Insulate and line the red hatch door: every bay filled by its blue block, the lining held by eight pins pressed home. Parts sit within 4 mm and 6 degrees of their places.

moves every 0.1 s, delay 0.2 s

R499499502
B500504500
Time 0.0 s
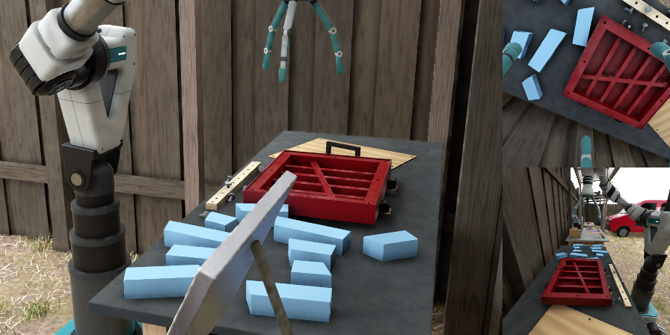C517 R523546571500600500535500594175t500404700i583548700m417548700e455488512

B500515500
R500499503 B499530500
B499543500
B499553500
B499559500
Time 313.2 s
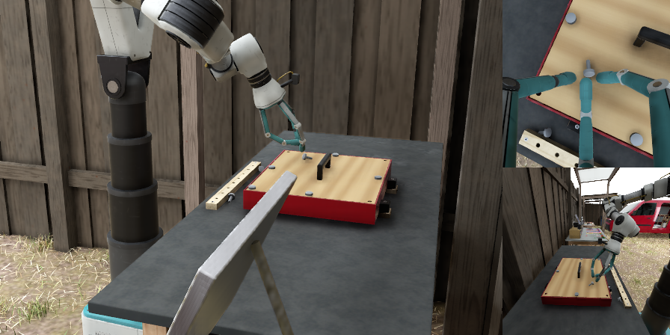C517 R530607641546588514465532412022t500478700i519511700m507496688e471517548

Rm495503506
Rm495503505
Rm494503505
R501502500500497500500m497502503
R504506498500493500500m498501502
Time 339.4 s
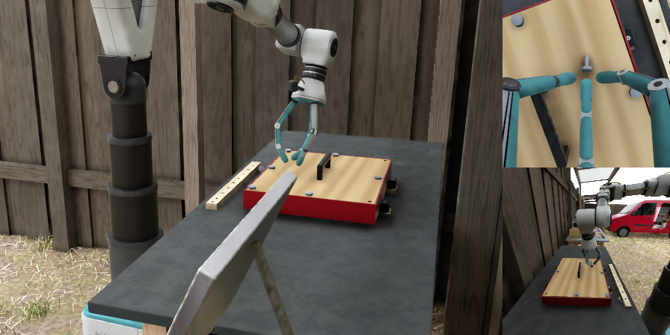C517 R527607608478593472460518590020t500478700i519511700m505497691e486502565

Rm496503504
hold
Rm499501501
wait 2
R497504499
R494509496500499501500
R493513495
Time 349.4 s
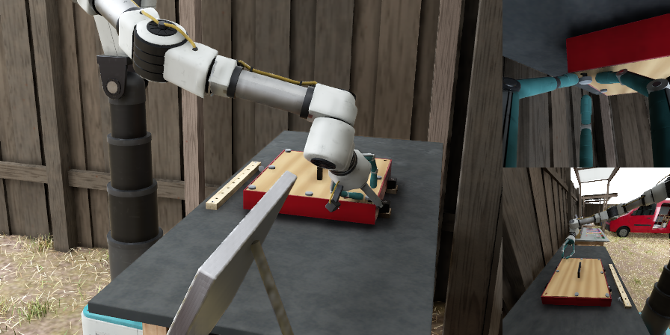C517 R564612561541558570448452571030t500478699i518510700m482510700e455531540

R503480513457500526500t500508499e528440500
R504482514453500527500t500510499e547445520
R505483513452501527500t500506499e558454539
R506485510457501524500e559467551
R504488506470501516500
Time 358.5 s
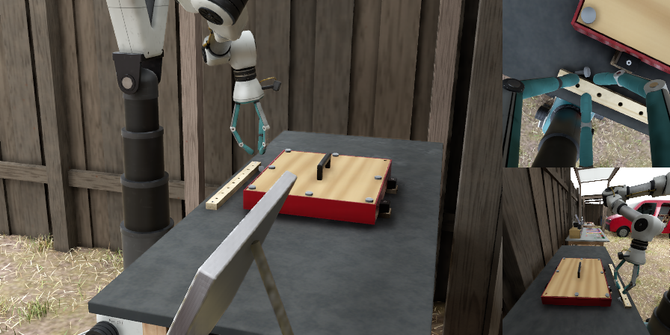C517 R504618659516599504462510408022t500483700i515509700m485509699e484510573

R500501501
hold
hold
hold
hold
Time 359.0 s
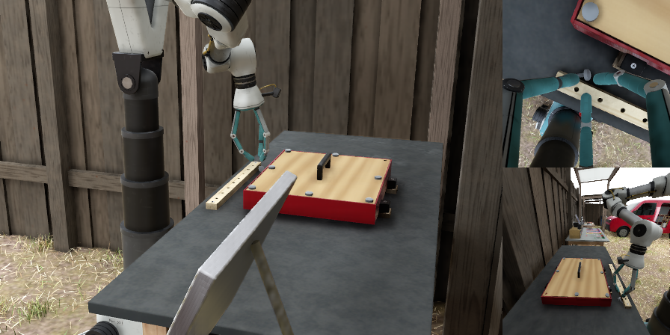C517 R504619659517599504462511408022t500483700i515509700m485509699e484511573

R500499501
R500500501
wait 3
Rm512493499
Rm519489493
Rm519489492
Rm514492492
Rm510494493
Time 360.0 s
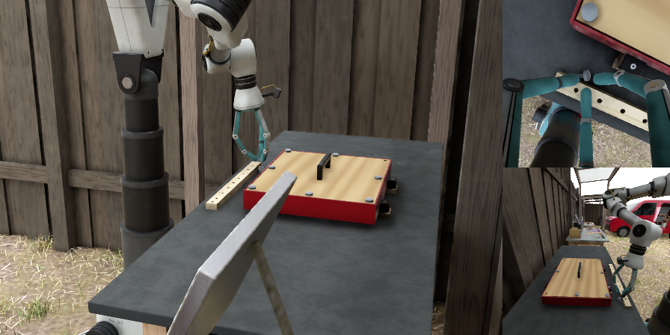C517 R504620659517598504462511408013t500483700i515509700m503498693e484511573

Rm507496493
Rm505497494
Rm504498495
Rm502499497
hold
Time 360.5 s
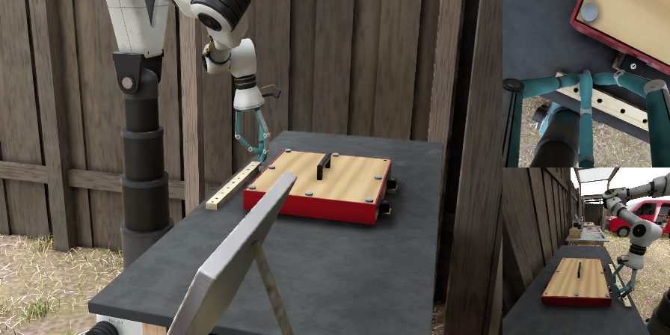C517 R504620659517598504462511408023t500483700i515509700m516491682e484511573

hold
R500505502500501500500
R501511503500503500500
R502515503
R502515503
R502513502
R501511501
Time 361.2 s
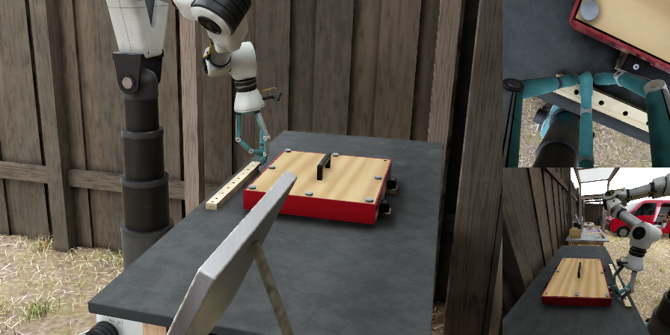C517 R505623660517599504460511409023t500483700i515509700m516491681e484514575

R501507501
hold
hold
hold
Rt500503501i497498501
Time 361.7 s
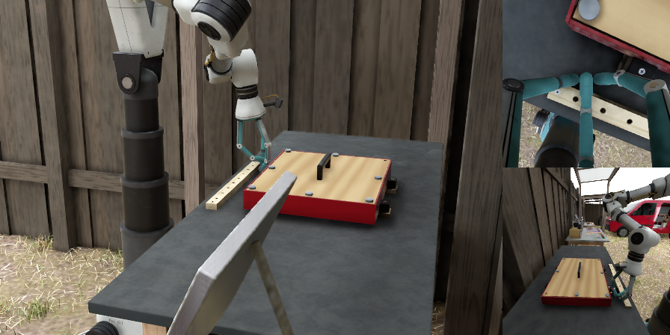C517 R506627660517599504459511409023t500483700i515509700m516491681e484516575

hold
Rt500504500i496498500
Rt500505499i495497499
Rt500505499i495497499
Rt500505500i495497500
Rt500504500i495497499
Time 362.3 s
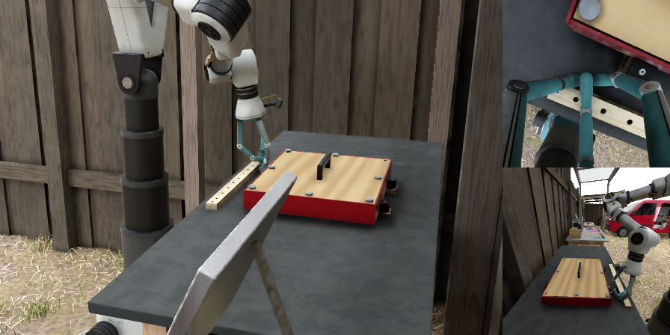C517 R506627660517599504459511409014t500489700i509505700m516491681e484516575

Rt500504500i495496499
Rt500506499i494495498
Rt500507498i493494497
Rt500508497i494493497
hold
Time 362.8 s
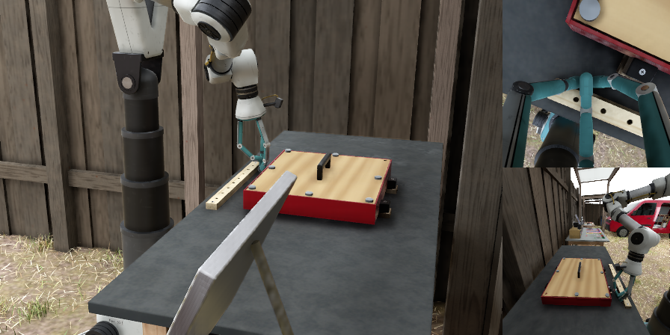C517 R506626660517598504459511409012t500491701i508506701m516491681e484516575

hold
R500494499
R501487497500503500500
R503476495500513501500
R503468495501526503500
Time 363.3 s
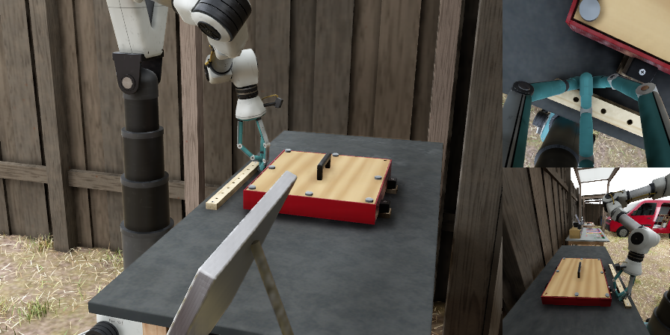C517 R506626660517599504459511409011t500492700i508506701m516491681e483515575

R504464496501538504500
R504465498502545505500
R507470497501545505500
R511476496501543504500
R518482493500545504500
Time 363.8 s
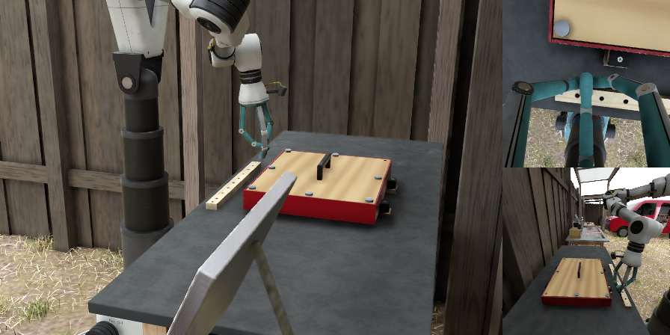C517 R507614657513599500425510434011t500492700i508506701m516491681e483512573

R525487490499549503500
R531492487498555503500
R534496486497558502500
R536499485496560501500
R536500485495561500500
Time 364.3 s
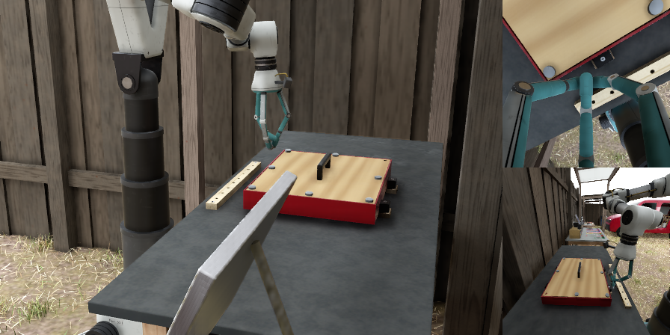C517 R516608653505600493400505496011t500492700i508506701m516491681e484514574

R538501484494561498500
R537503484493557498500
R535503485494543498500
R530503487496527498500
R520504491
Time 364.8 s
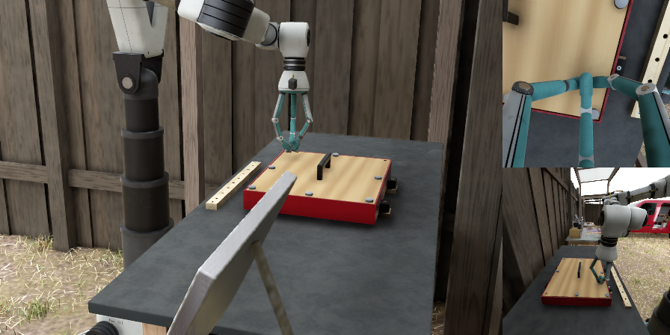C517 R531609645496599484433509573011t500492700i508506701m516491681e487518581

R510505495499505499500
R503506499
R500506501
hold
hold
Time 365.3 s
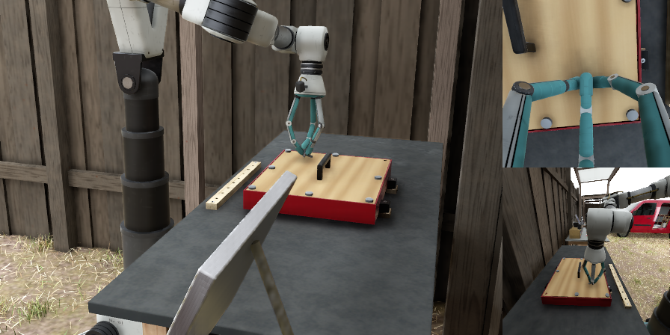C517 R537611642495598483442511581011t500492700i508506701m516491681e487519583

hold
Rt500497499i503502499
hold
Ri503502499
Rt500497499i505503501
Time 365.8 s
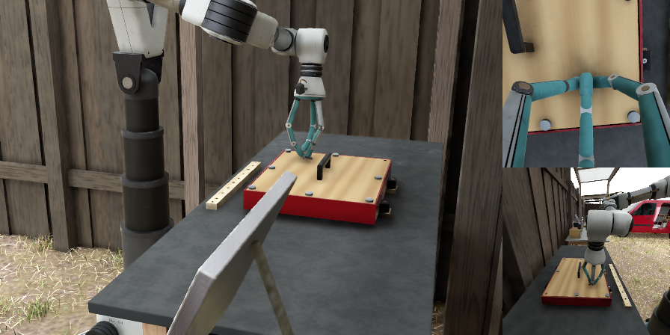C517 R537612642495598483442511580014t500491699i509507700m516491681e487519583

Rt500496500i505503501
Rt500495500i505502500
Rt500494501
Rt500495501i502500499
hold
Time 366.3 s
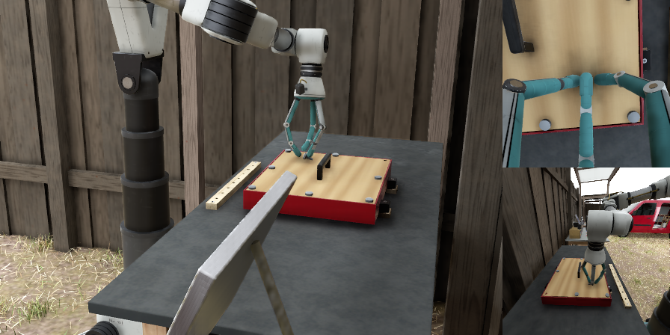C517 R537612642495598483442511580023t500484699i516510700m516491681e487519583

hold
hold
R499493502500491500500
R498488502501481499500
R496485502501465497500e496483486
R494486502501452496500
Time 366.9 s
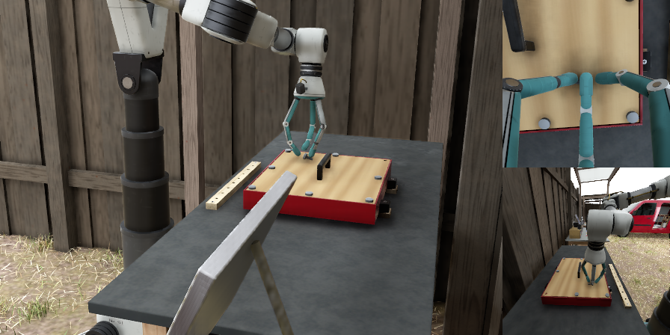C517 R537610643497599483435511576026t500480700i517510699m516491681e487518582

R492488502499442496500
R490489502497438495500
R488491502494437495500
R487493502491438495500
R486495502488438494500
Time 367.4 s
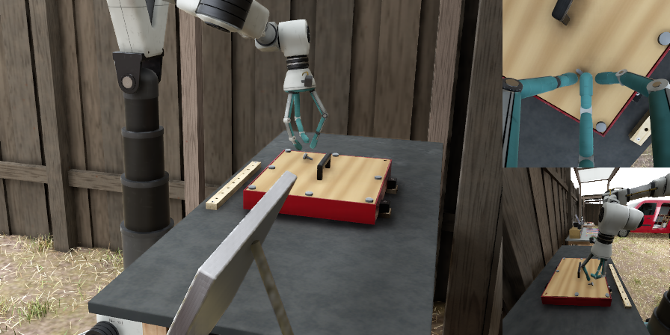C517 R535606643517598486402517502026t500480700i517510699m516491681e484511575

R486498502487441494500
R487503502488451495500
R489507501491464496500
R493507501494479498500
hold
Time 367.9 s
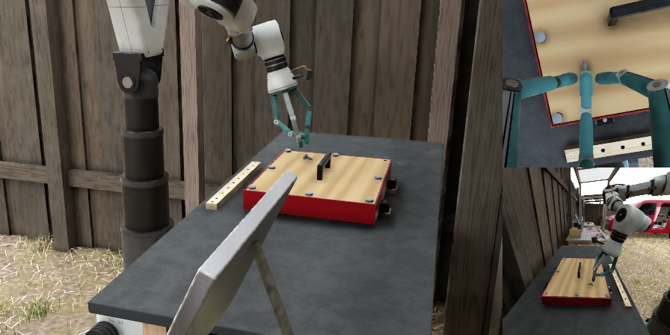C517 R531606643533594489425519436026t500480700i517510699m516491681e483505571

hold
R500499502500499500500
hold
hold
Rt500497500i502501500m490506508
hold
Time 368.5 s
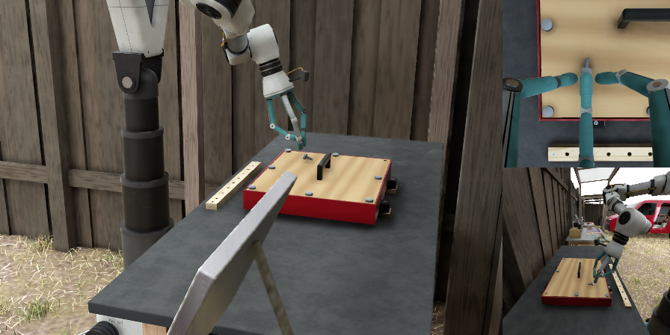C517 R531607643534593489429518432026t500480700i517510699m516491681e482505570

Rm491505507
Rm494504506
Rm495503505
Rm495503505
Rm495503505
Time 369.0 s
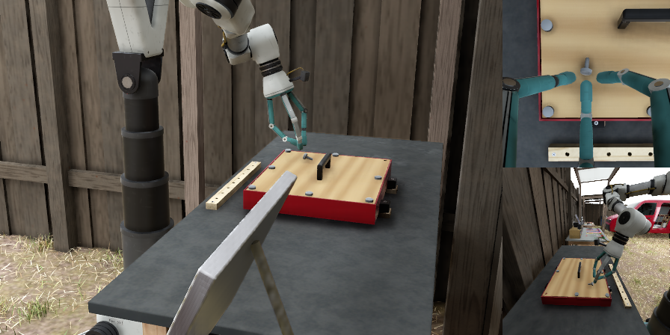C517 R531607643534593489429518432019t500477700i519511699m502499693e482505570

Rm496502503
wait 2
R502505502500506500500
R505511502500510500500
R506514502500510500500
R506514501
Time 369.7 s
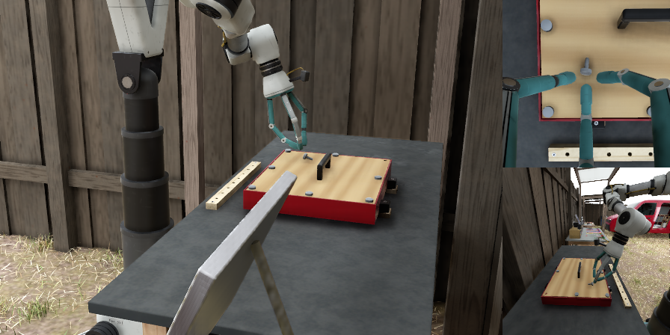C517 R531608643534593488427518434019t500477700i519511699m497502698e483506571

R505512499
R504511499
R502507500
hold
R500501501
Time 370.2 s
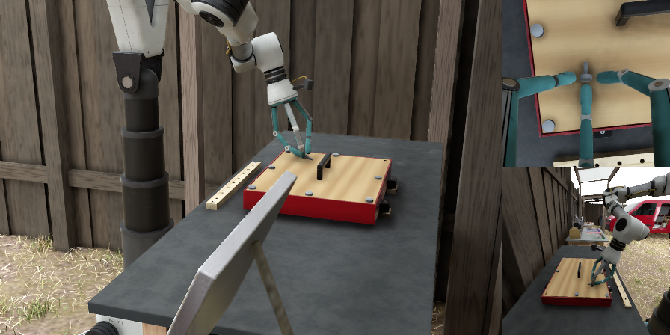C517 R533613643532594486422518440019t500477700i519511699m497502698e484510573

hold
hold
hold
Rt500507500i494496500
hold
hold
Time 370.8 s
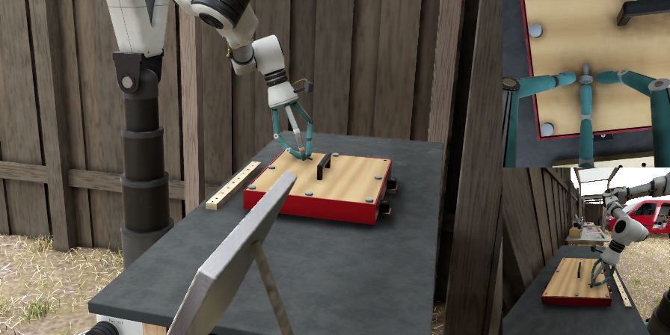C517 R534614643533593486422518440019t500478700i519511699m497502698e484510573

hold
Rt500502499i498499500
Rt500503499i497498500
Rt500504498
Ri497496499
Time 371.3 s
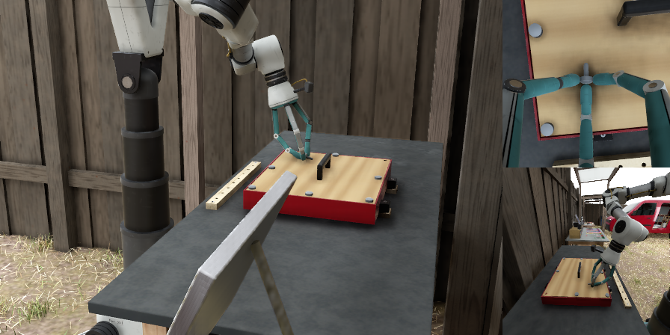C517 R534614643533593486422518440011t500484700i514509700m497502698e484510573

Rt500503499i497495498
Rt500502500
hold
hold
R501492502
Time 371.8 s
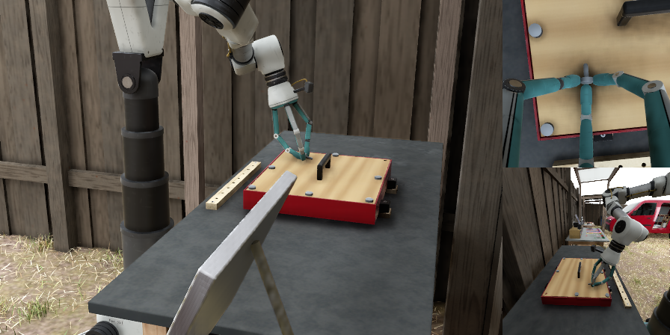C517 R534614643533593486422518440010t500485699i513508700m497502698e484510573

R503486502501501499500
R511481501504505499500
R519481499510510498500
R529483497520520497500
R536486495530529496500
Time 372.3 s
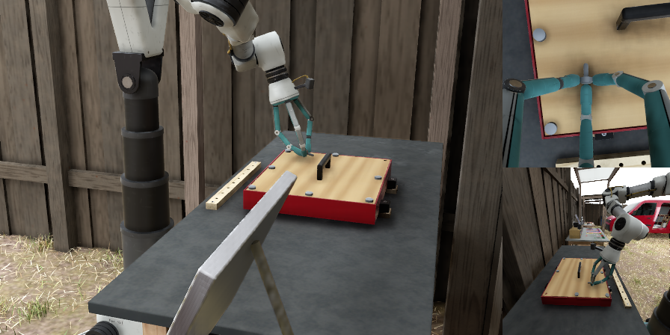C517 R537609643533594488420521444010t500484699i513508700m497502698e483508572

R542490493539537497500
R546493491543540499500
R548495490546542502500
R549497491547541506500
R549498491547540509500
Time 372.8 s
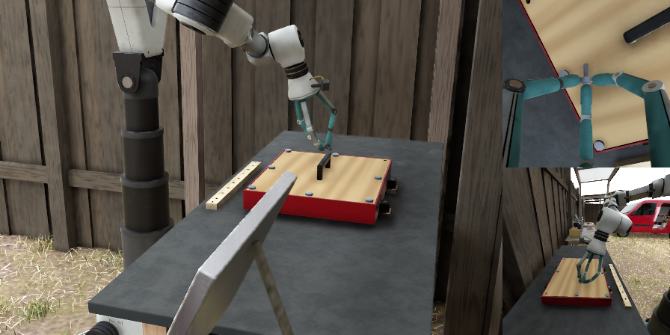C517 R551606643536592515407537494010t500484699i513508700m497502698e471516561

R549498491548539513500
R549499491548537516500
R550499491548535519500
R551501493545531521500
R550502495541526521500
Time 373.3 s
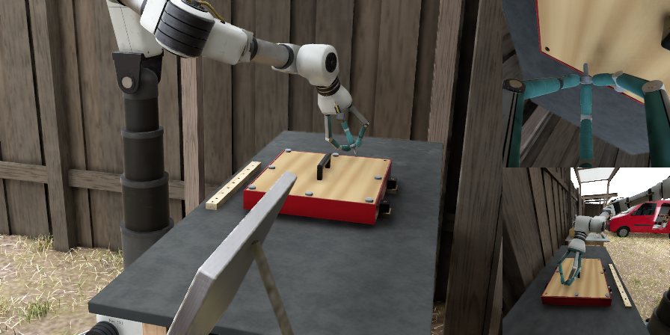C517 R573605641540574554422495563010t500485699i513508700m497502698e466526561

R542505498530518516500
R531506500518510509500
R517505501
R508502501503502501500
hold
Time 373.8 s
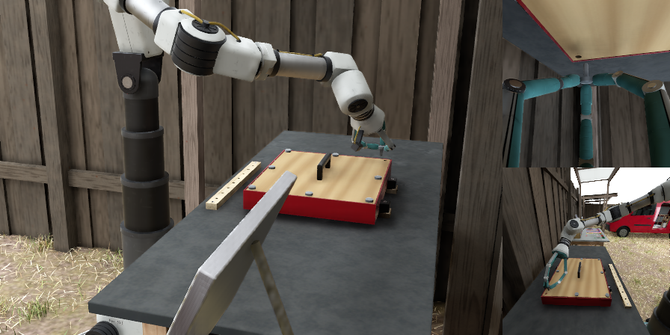C517 R589606640542558570444456570010t500485699i513508700m497502698e473535573

hold
hold
hold
R498501502499499499500
R498504501
R498506501499499499500
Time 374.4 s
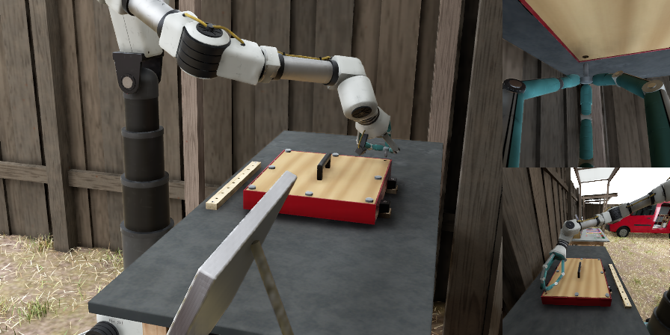C517 R591606640542557571445455570010t500485699i513508700m497502698e473536574

R499506501
R500505502
R499504502
R499502502
hold
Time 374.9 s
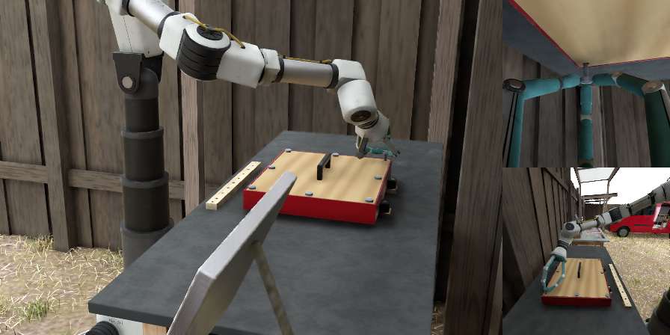C517 R590609640542557571444455569010t500485699i513508700m497502698e474537575

hold
hold
R499500502t500500501i500500499
R499501502
R499502502t500501500
R499503502t500502499i499498500
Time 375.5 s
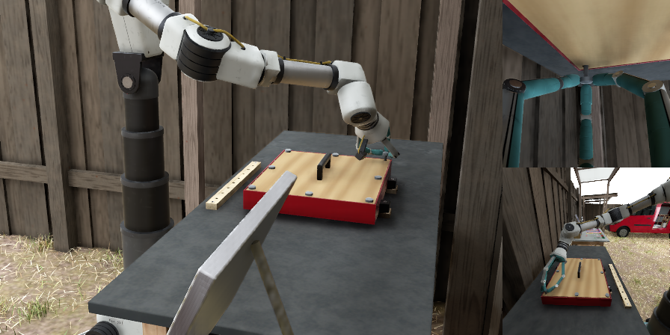C517 R590610640542557571444455569011t500484700i514508699m497502698e474537576

Rt500503498i498497501
Rt500503498i497497501
hold
hold
R498505500
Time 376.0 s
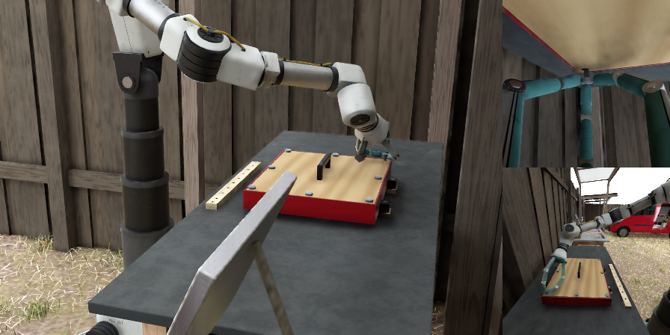C517 R590611640542557571444455569010t500485699i514509701m497502698e474538576

R498510500
R498510500e502503505
Rt500498502i501497498
Rt500497503i503495497m503498500
R498503501t500495503i505493496m504497499
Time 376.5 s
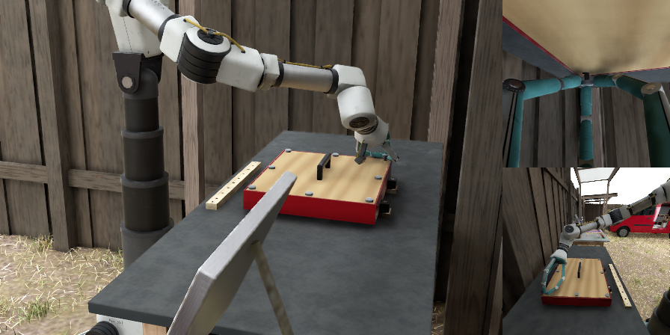C517 R590613640542557571443456569010t500486698i512510701m496503698e474539577

Rt500493503i503491497m505497499
Rt500492502i500492498m505497498
Rt500497501i499497500m502499499
Rt500501500i499502501m499501501
Rt500500499i500502501m498501501
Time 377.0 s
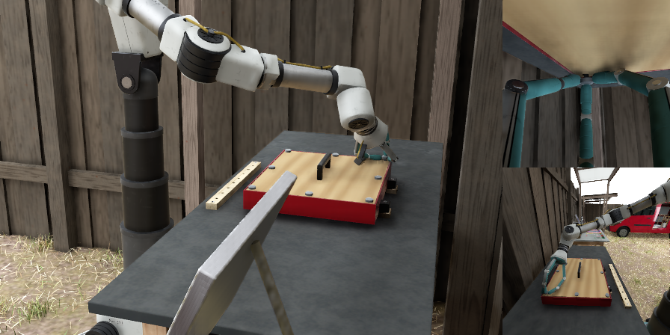C517 R590612640542556571443456569011t500485700i516506697m498501698e474539577

Rt500498500i502501500m498501500
Rt500496500i503500500m498501499
Rt500495501i504501500m497501500
Rt500490501i509504501m489506501
Rt500489501i511505502m488506501
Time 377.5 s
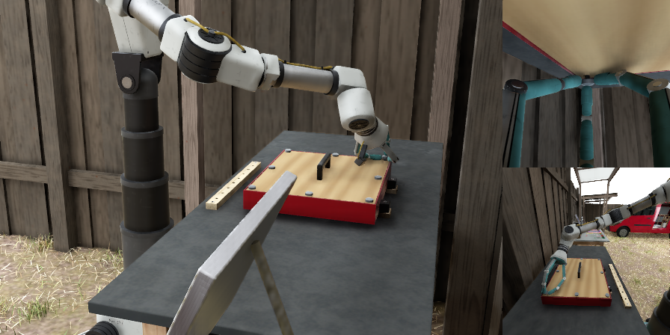C517 R590613640542557571443456569013t500486699i516509698m495504698e474539577

Rt500488501i512505502
Ri511504502
R499501499t500489502i511504502
R499495500498500501500t500489502i511503502
R499489502489500505500t500489503i511502503
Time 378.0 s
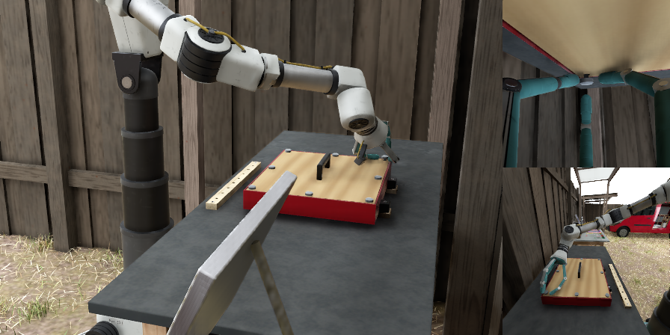C517 R590612640542556571443456569030t500482698i522515698m483510699e474539577

R500484506476500512500t500494502i509500502
R501481510463501519500t500505500i508499502
R503481512454502523500t500507499i503499501e555426539
R505482511451503524500t500506499i494498499e561433568
R507482509451503522500i490497498
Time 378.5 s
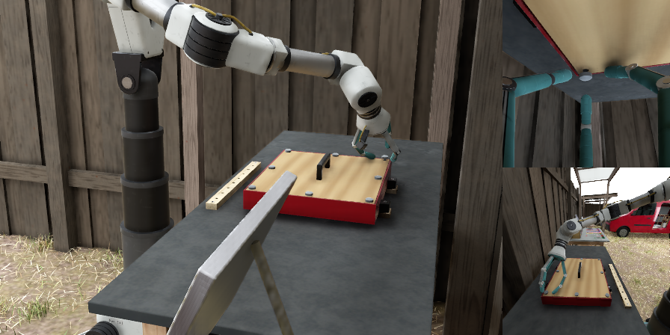C517 R589610641532578554448467579041t500475700i532516701m483510699e484522579

R506483507459503518500i491497499
R503486505473502512500i494497500
R500491503486502506500i495497500
hold
hold
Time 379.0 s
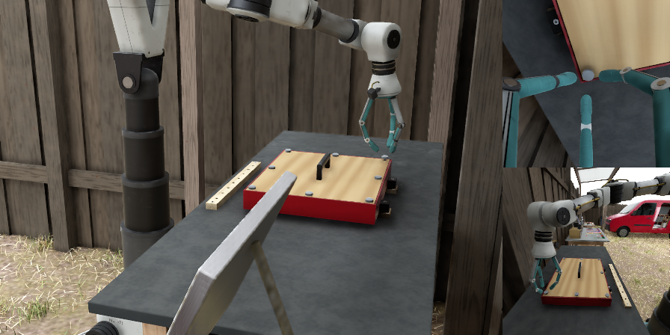C517 R590606641510599503455502589031t500479700i521512700m483510699e500508608

hold
R499500502t500503500i498499500m501499500
R499502502t500508500i493496500m506497500
R498504502t500508500
R498505502t500509497i488493496m511494496
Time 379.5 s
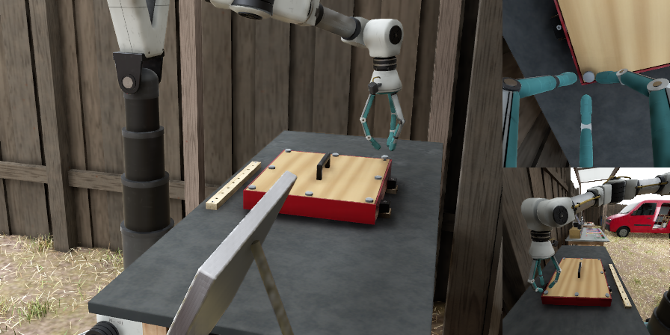C517 R590606640509600500455504589023t500483700i516509700m484509699e500508609

R499505502t500502500i498499500m501499500
R499506501t500503501i498499501m501499502
R499506501m500500502
R499507501t500504499i495498499m504498499
R499507501t500501500i499500500m502499500
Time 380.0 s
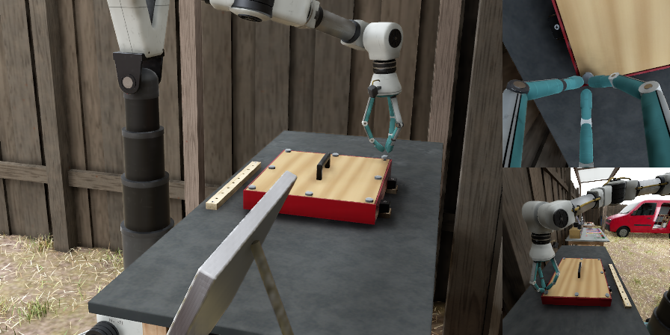C517 R590609640509600500456504590007t500491700i508505700m491505700e500510610

R499508502t500499500
R499511501
R499514501
R499521501
R499525501i503502503
